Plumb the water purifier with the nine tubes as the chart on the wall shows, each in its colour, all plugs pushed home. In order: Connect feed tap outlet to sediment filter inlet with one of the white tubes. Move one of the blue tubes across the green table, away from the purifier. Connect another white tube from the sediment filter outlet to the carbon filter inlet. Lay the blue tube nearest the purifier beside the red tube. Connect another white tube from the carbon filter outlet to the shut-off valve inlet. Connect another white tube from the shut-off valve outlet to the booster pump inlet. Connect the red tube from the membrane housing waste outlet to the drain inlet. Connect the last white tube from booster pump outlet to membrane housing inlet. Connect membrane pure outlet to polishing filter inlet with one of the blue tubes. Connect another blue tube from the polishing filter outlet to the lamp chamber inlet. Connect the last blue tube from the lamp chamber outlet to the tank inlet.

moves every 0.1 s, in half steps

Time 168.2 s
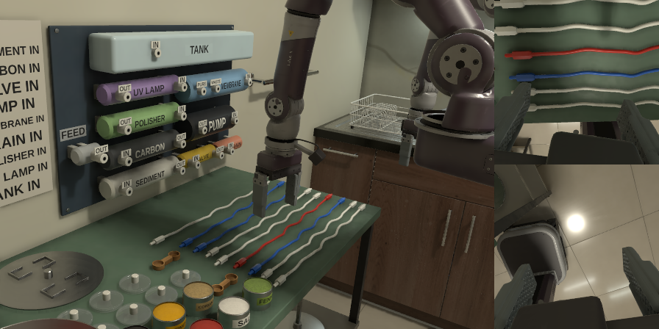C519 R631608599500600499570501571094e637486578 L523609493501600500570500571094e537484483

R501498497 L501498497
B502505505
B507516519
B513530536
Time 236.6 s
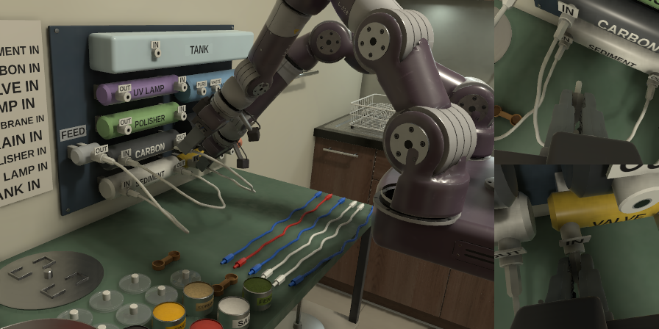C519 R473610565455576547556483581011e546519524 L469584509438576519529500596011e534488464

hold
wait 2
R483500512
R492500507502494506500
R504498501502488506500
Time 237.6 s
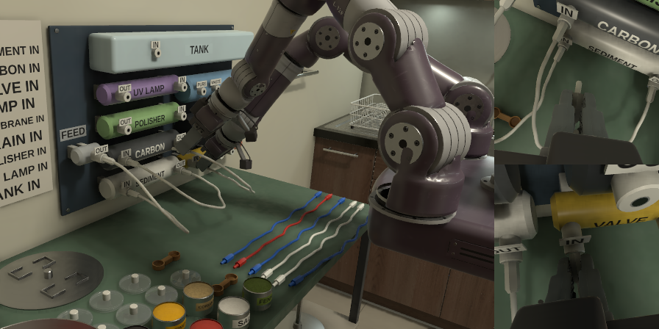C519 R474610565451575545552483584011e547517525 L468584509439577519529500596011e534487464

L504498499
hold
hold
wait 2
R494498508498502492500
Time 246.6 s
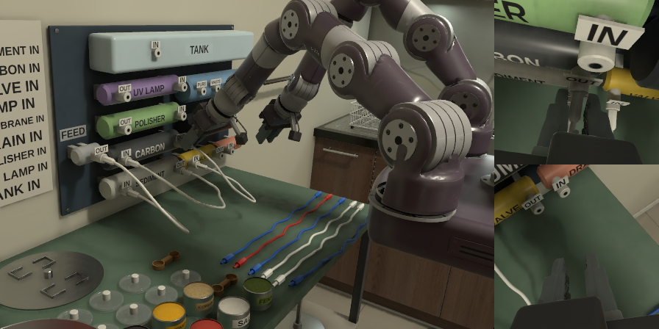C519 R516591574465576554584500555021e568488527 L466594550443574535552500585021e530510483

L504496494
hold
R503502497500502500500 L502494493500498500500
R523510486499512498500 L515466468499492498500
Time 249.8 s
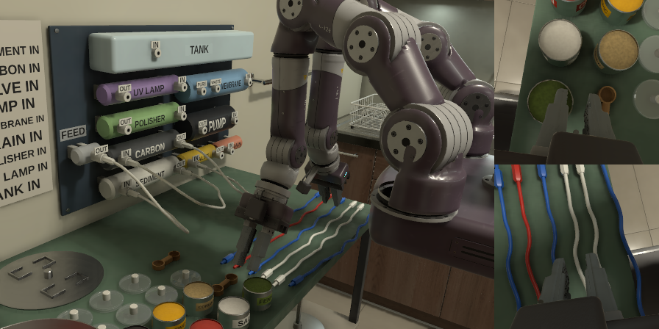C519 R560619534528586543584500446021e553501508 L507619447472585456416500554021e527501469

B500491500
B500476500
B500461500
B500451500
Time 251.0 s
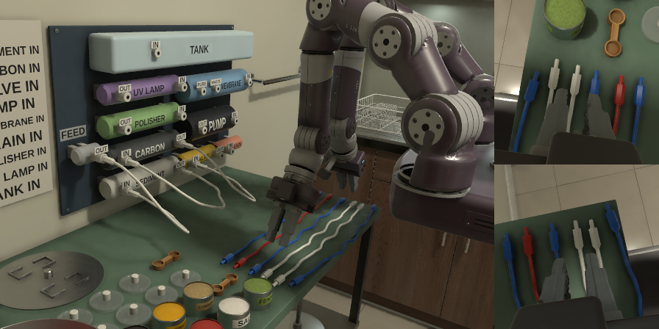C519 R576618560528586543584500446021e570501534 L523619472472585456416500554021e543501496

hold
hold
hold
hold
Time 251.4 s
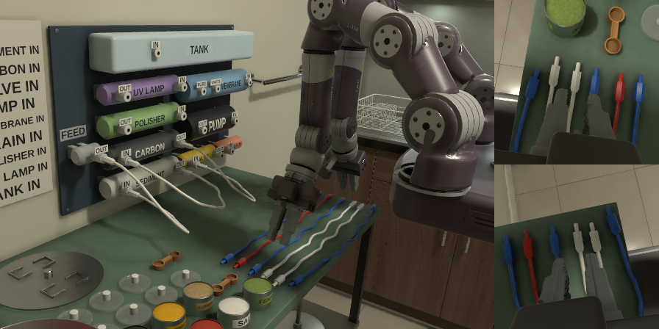C519 R577618561528586543584500446021e570501535 L523619473472585456416500554021e543501496

R510518511509500495497 L492520484493500504500
R521540525516500491500 L484540470486498509500
R523548530519498487500 L480548464483498512500
R519544527518498490500 L481546466485500511500
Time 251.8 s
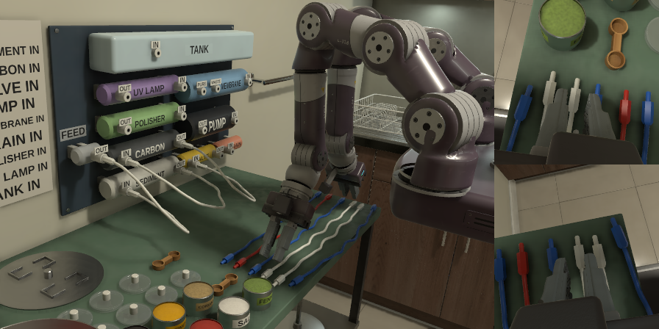C519 R580626566534579551584499446018e565511535 L519627468467579448416500554021e539511499

R516540516 L491542478490500508500
R508536504504500499500 L499536490
R504526499 L501526497
R502518499 L502518499
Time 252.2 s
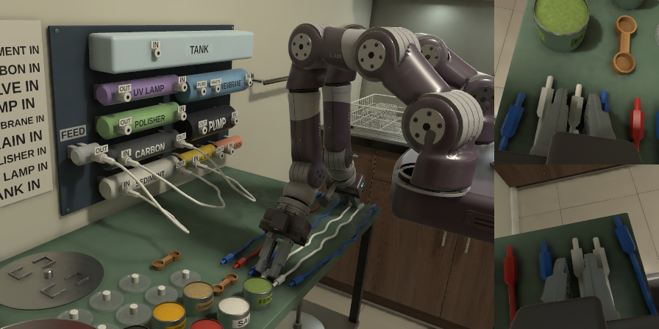C519 R581633567535576554584499446018e561520535 L518634466465576445416500554021e536521501

hold
hold
R500500500
R500500500501500502482 L502510499504500499479
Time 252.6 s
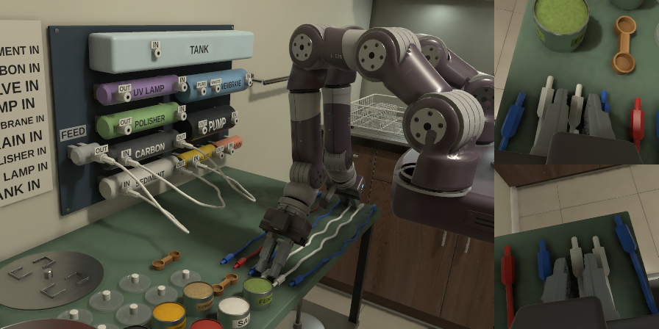C519 R581634567535577554584500446015e561522535 L518634466465576445416500554021e536521501

hold
hold
hold
hold
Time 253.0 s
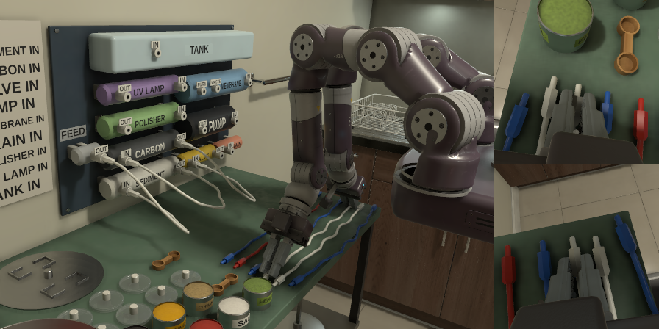C519 R581634567535577554584501446011e561522535 L519634465466576445416501554011e536521501

hold
hold
hold
R499454496499498498500 L498464507503504501500
R496412495 L499420511503510501500
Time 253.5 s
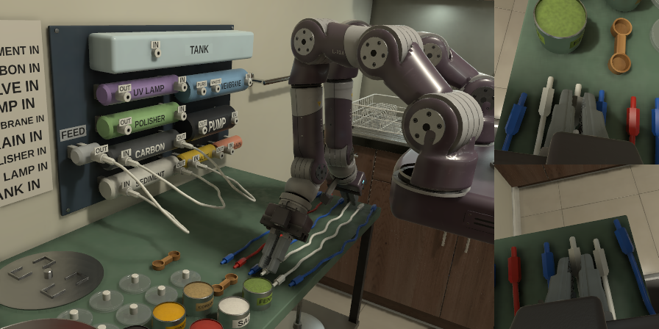C519 R581628567534577554585500447011e562518535 L518629467464577447417500556011e537518500

R496400495500494500500 L505404509500520500500
R499414498502490499500 L508414510498530501500
R491430511502486499500 L502432531498536501500
R480444530501482497500 L497448556498536501500
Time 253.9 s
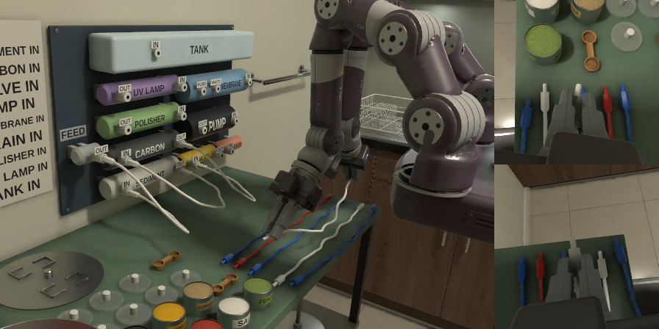C519 R579611568529577557589500454011e570501533 L519613472453577456431500573011e546500496

R471456547499478498500 L493460580498538501500
R467460559500476500500 L492466597500538500500
R466462562500474500500 L494468603500538500500
R466462562502472499500 L494468603502538499500
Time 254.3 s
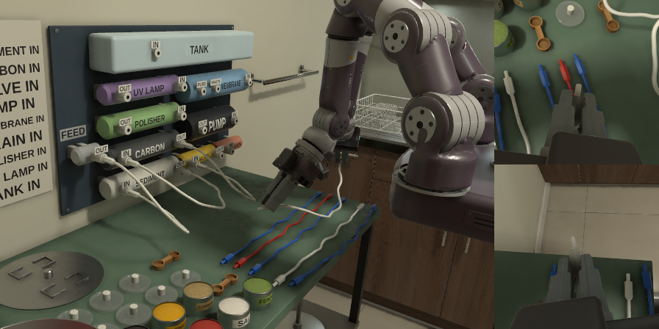C519 R572603580519577561596499471011e576493540 L517606492443576470454501589011e555494499

R466462562503472501500 L492472604502538499500
R462464563501472502500 L488474605503538501500
R460466564500472500500 L484478606501540502500
R457464562500472500500 L483482609500540500500
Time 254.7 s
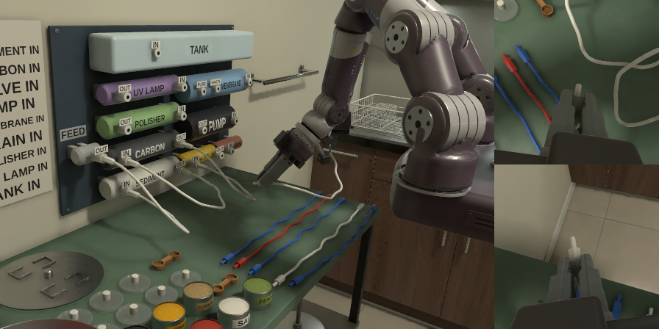C519 R564596594506577564600499491011e582488547 L514601515437576487480501598011e561492501

R458466558501472502500 L479486610500538500500
R457466554501472502500 L475490611503538501500
R455466550501472502500 L471496611503538501500
R454466547500474500500 L468502609503538501500
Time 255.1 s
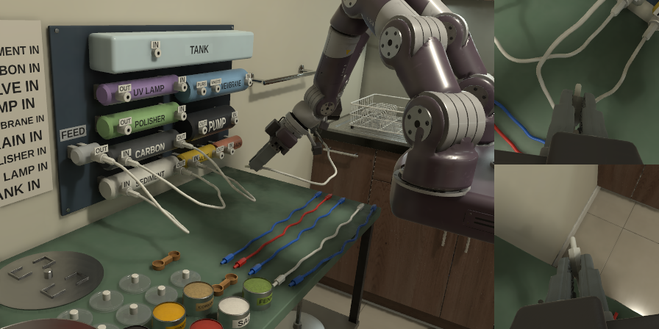C519 R555590605494577564600500509011e588485553 L509600536436577502504501600011e560495505

R455468542500474500500 L463508607503538501500
R454470538500476500500 L461512605503538501500
R455470536501476502500 L460516602502538499500
R457470535500474500500 L459516600502538499500
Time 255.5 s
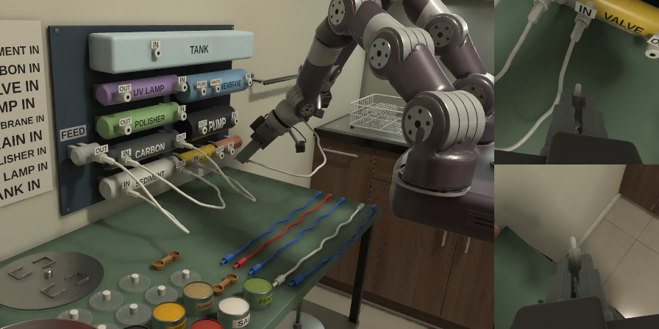C519 R544583615481577561596500529011e590484556 L500604561440577521533501594011e555503510

R457470535500474500500 L460514597503540501500
R462474531500476500500 L466512589503538501500
R476482518501484502500 L478506554503524501500
L491500518
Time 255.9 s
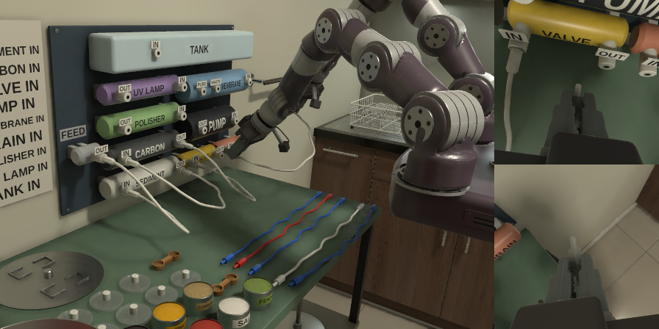C519 R537579621472577558590500543011e592484560 L494607577445577533552501585011e550513514

L497496499
hold
hold
hold
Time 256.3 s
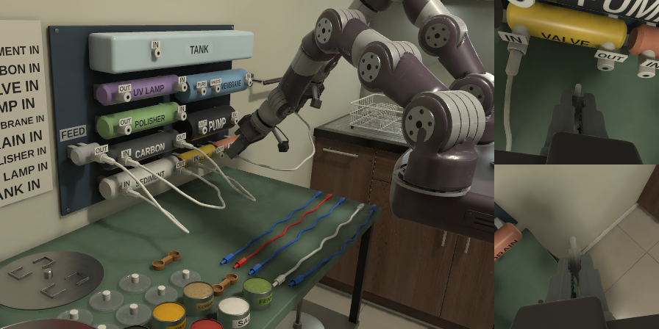C519 R538579620472576558590500543011e592484560 L494607576445577534553500585011e550513514

hold
R501498497
L501500496
hold
hold
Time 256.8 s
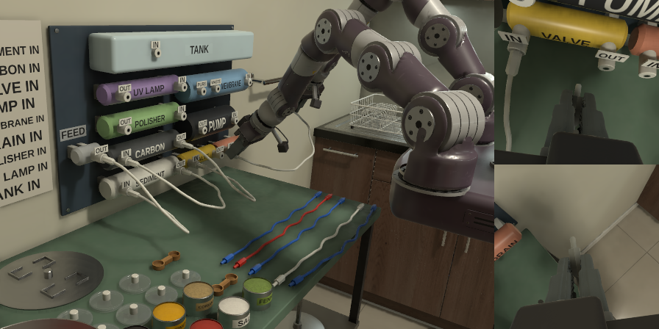C519 R538579621472576558590500543011e592484560 L494607576445577534552500585011e550513514

hold
L501508516
L503520535
L503524541
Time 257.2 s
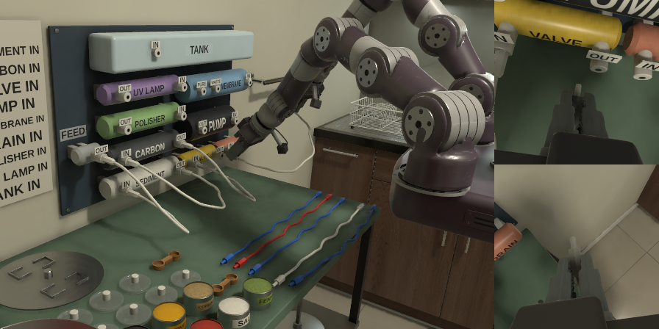C519 R538579621472576558590500543011e592484560 L494610581446577533552500585011e550517516

L500520540503502501500
L495512529
L489502518
L487498511
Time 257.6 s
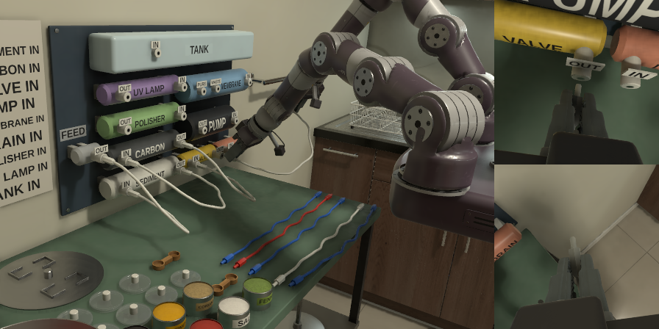C519 R538579621472576558590500543011e592484560 L492613587446577534553500585011e550525518

L485498507
L482498508
L480496511
L483496506
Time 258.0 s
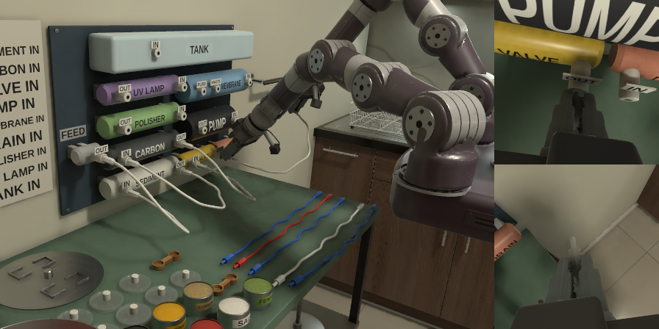C519 R538579621472576558590500543011e592484560 L490613589446577534553500585011e548529519

hold
hold
hold
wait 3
L482496508498498501500
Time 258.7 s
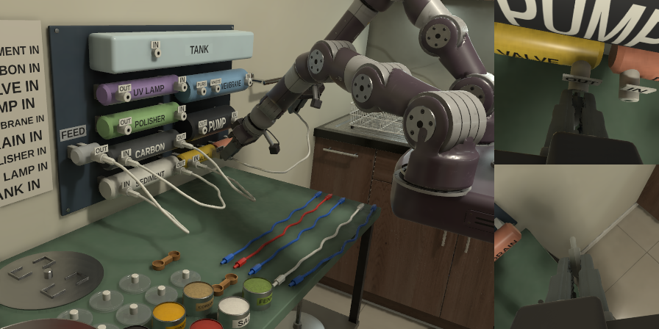C519 R538579621472576558590500543011e592484560 L489613589447577534553500585011e548530519

L473496513497498499500
L475498513503496501500
L475498514507494508500
L475498513508498512500
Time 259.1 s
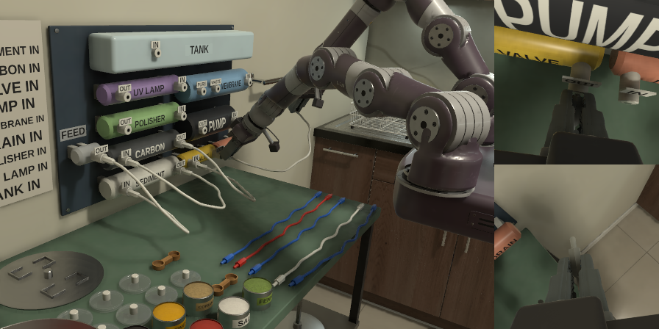C519 R539578620472576558590500543011e592484560 L489613590446578531551501586011e548534519

L475500513508504510500
L476500510506508504500
L476498510502510499500
hold
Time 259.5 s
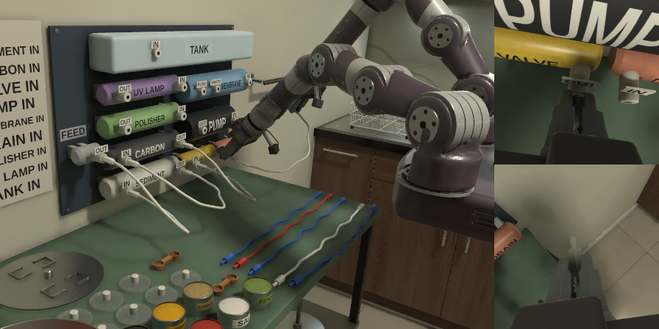C519 R539578620472576558590500543011e592484560 L489613590447577535555500584011e547531519

L494504502501498502500
hold
hold
hold
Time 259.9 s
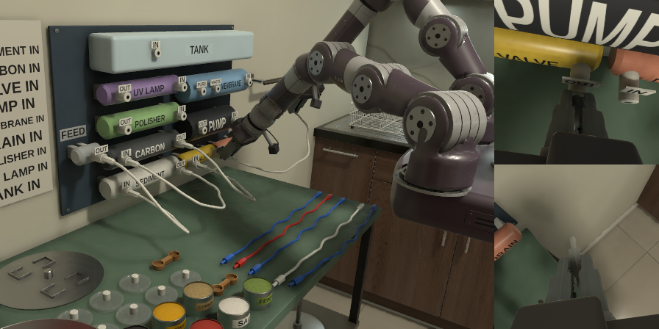C519 R538579620472576558590500543011e592484560 L489613590446577534554501584011e548530519

hold
hold
hold
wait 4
L494504502500500500510
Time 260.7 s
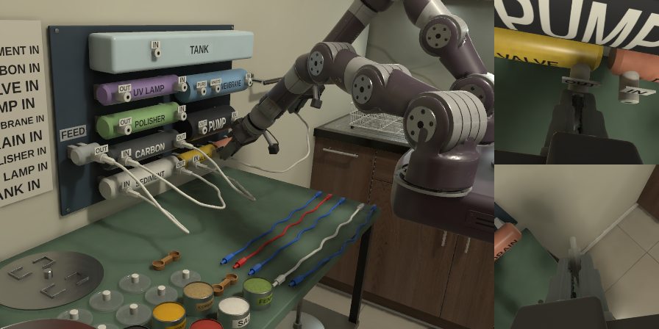C519 R538579620472576558590500543011e592484560 L489613590446577534554501584011e548531519

L498504501502498499507
L501506497
L506500494501498502500
hold
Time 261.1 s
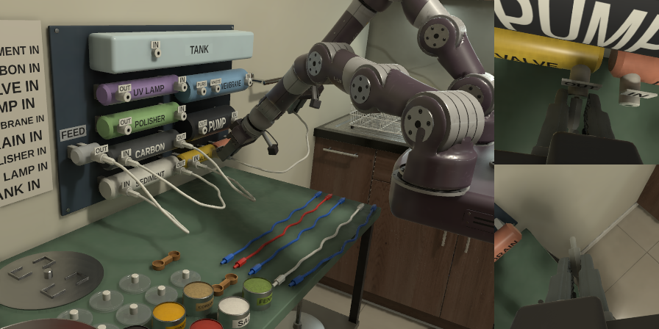C519 R537579621472577558590500543011e592484560 L488613590445576534553500585020e548531519

hold
hold
hold
L504500494499500498490
L504500494499500498490
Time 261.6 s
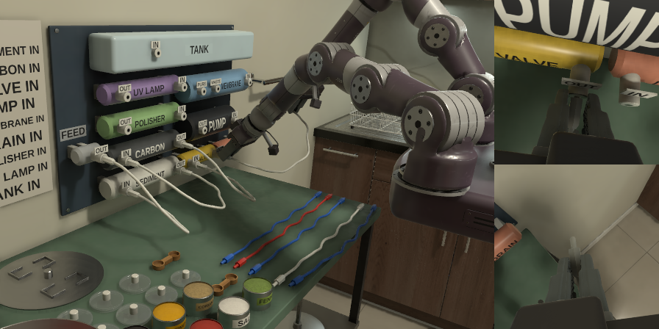C519 R538579621472577558590500543011e592484560 L489613590445576534553500585019e548531519

L504500494500500500490
hold
hold
hold
hold
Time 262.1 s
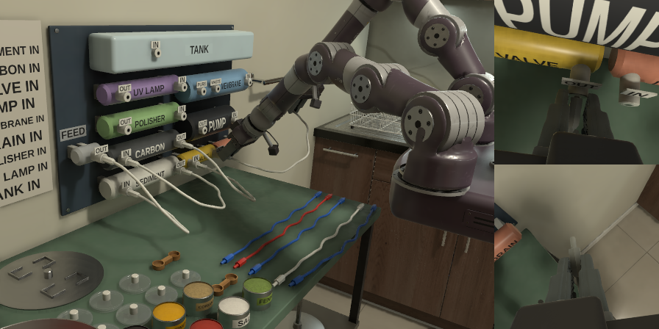C519 R538579621472577558590500543011e592484560 L489613590445576534553500585018e548530519

hold
L492500502497500497500
L482498508496500495500
L480500511500496500500
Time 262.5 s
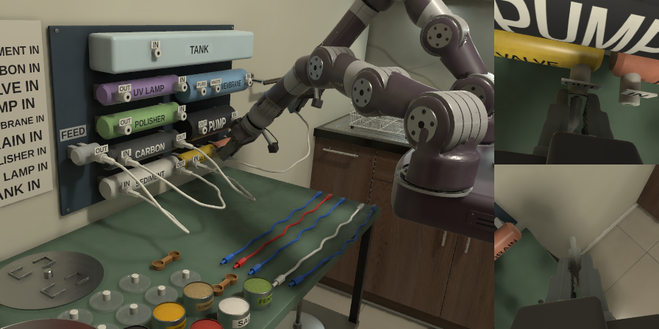C519 R539578620472576558590500543011e592484560 L489613590447579532552501585018e548533519

L480502511507494508500
L480502511509498510500
L482502508507504508500
L482502508503508503500
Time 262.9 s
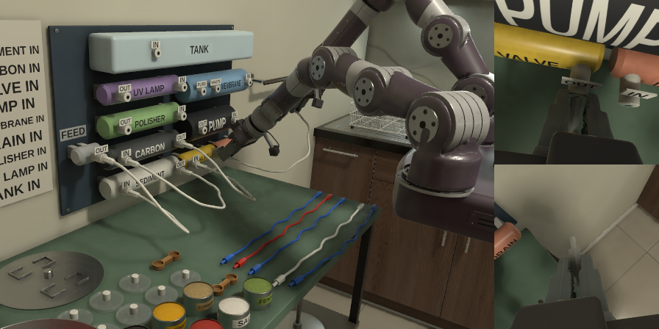C519 R539578620472576558590500543011e592484560 L489613590443575534552501586018e548533519

L479502507499512498500
hold
L480502509
hold
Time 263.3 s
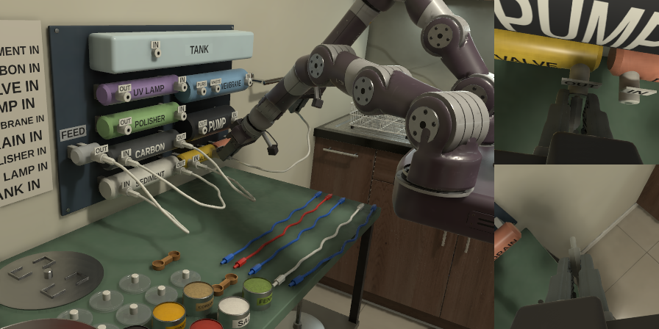C519 R539578620472576558590500543011e592484560 L489613590446577535555500583017e547532519

hold
hold
hold
L496502499501498502510
L510502492500494500503
